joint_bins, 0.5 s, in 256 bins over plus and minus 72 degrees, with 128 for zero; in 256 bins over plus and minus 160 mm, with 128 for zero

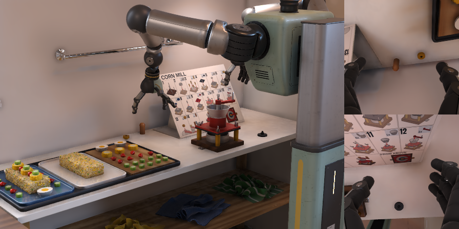R joints 114 51 -118 106 -68 0 -126, 577 -297 215, 25 0 -97, 0 -100 0, 91, tips 0 -55 145, 23 54 147, 0 54 147, -23 54 147. L joints 107 35 -122 98 -54 0 44, 614 183 155, 25 -11 -96, 31 95 -2, 116, tips 0 67 145, 23 -102 129, 0 -66 147, -23 -99 132. Torso joints 756. Base. Camera -1203 1620 748, 73 -63 -26, -65 -76 0

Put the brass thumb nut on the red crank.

128 128 128 128 128 128 128 186 128 128 128 128 128 128 128 128 128 128 128 128 112 113 123 79 139 146 97 235 128 128 128 128 128 128 128 128 128 128 128 128 130 128 128 128
